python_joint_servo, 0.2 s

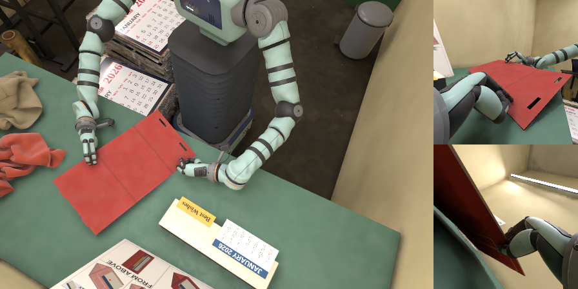R joints 79 19 -89 35 50 47 8, 713 46 65, 61 65 -45, 19 43 88, 0, tips 13 32 104, 18 41 105, 3 43 103. L joints 29 48 -13 77 141 -72 -7, 526 247 15, -18 -80 -57, -87 41 -29, 0, tips 17 -37 68, 15 -40 105, 5 -36 63. Torso joints 222. Base. Camera 769 545 904, -36 -24 -90, -60 80 2
right.servo_j([1.377, 0.327, -1.550, 0.615, 0.872, 0.813, 0.138])
right.gripper.move(0.000)
right.move_thumb(0.013, 0.032, 0.104)
right.move_index(0.018, 0.041, 0.105)
right.move_middle(0.003, 0.043, 0.103)
left.servo_j([0.512, 0.839, -0.227, 1.337, 2.461, -1.264, -0.114])
left.gripper.move(0.000)
left.move_thumb(0.017, -0.037, 0.068)
left.move_index(0.015, -0.040, 0.105)
left.move_middle(0.005, -0.036, 0.063)
torso.move(0.222)
base.move(0.000, 0.000, 0.000)

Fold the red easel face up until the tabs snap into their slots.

right.servo_j([1.377, 0.349, -1.541, 0.659, 0.881, 0.793, 0.128])
right.move_thumb(0.018, 0.057, 0.092)
right.move_index(0.016, 0.024, 0.096)
right.move_middle(0.004, 0.039, 0.101)
left.servo_j([0.516, 0.818, -0.235, 1.298, 2.454, -1.276, -0.140])
left.move_index(0.014, -0.041, 0.105)
left.move_middle(0.005, -0.037, 0.063)
base.move(0.000, 0.000, 0.001)
